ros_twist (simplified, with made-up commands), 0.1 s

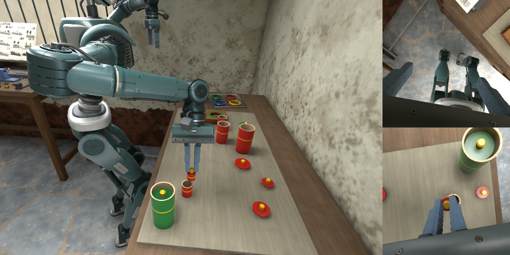R 182 -592 946, -15 -33 -93, -91 41 0, 12. L 313 163 1160, 0 0 -100, 0 -100 0, 110. Base. Camera -18 -962 1321, 40 76 -51, 90 -44 4

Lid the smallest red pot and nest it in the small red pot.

right_twist: {linear: {x: -0.009, y: 0.000, z: -0.005}, angular: {x: -0.03, y: 0.07, z: -0.09}}
right_gripper: {position: 0.000}
left_twist: {linear: {x: 0.000, y: 0.000, z: 0.000}, angular: {x: 0.00, y: 0.00, z: 0.00}}
left_gripper: {position: 0.110}
cmd_vel: {linear: {x: 0.000, y: 0.000}, angular: {z: 0.00}}
